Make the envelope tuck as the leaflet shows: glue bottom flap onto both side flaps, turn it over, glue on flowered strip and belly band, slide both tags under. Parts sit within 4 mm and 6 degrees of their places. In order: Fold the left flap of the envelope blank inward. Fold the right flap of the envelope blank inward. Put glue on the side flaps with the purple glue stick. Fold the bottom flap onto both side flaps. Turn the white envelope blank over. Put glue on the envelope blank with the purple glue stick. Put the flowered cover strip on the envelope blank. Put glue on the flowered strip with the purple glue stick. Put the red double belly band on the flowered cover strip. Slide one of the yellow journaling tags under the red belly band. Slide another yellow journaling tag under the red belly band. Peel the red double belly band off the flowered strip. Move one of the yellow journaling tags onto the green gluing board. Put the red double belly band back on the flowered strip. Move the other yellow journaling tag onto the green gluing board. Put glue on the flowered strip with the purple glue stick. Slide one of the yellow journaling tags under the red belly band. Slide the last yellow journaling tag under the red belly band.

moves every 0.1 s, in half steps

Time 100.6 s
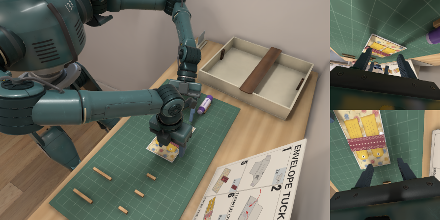C547 R506656352505600502585497448056e434580323 L512659382485571431597496475060e507605493

R540536515489500505460 L497508495500500500500
R521524508496500500460 L499500498
R508508505499500498460
R501500502502500499466
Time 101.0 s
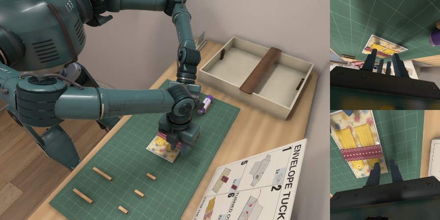C547 R510660354504600499585496447020e440584331 L511659381486571431597496475041e507606492

hold
R500500500500500500500
hold
hold
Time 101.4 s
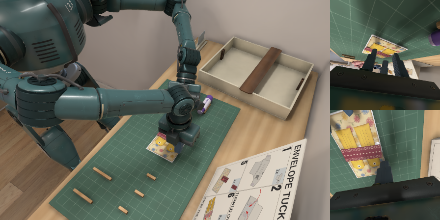C547 R510660354504600499585496447000e440584330 L511659381486571431597496475041e507606492

R501510502 L501512502
R499520503 L501524502
R499520503 L501530502
R500512500 L500526500
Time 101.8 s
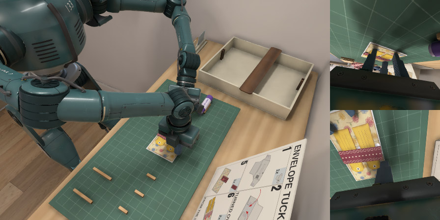C547 R510664354504600499585497447000e440586331 L512663381485571431597496475041e507608491

R502504503 L500516500
R505502504
R506502506
R506502506
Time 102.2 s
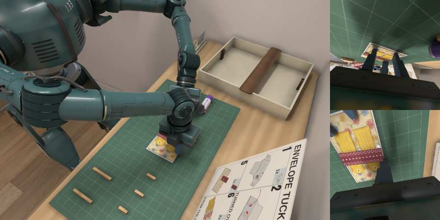C547 R510664355504600499585496447000e441586332 L512663381485571431597496475041e507608492

R504500507
hold
L500514500
hold
hold
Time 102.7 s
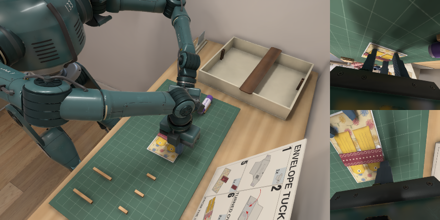C547 R510664355504600498585496447000e441586332 L512663381485571431597496475041e507608492

R500500500 L504498500e503488498
R498500497 L509484499502502499460
R499500494 L524482497502512499500
L536490497503524501500
